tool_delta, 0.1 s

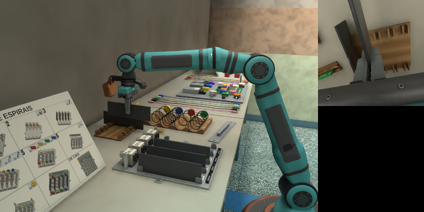R -132 386 1255, 0 100 1, -36 1 -93, 3. Base. Camera 1348, 1 27 96, 100 -2 0

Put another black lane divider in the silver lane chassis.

R565520491500500500497 B500500500
